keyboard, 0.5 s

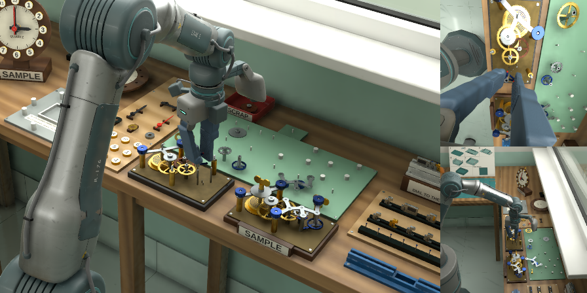R 10 859 1229, 0 100 0, 73 0 68, 17. Base. Camera 934, 3 56 83, 100 -5 0

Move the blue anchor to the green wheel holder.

> d5 r8 w46 e22 x6
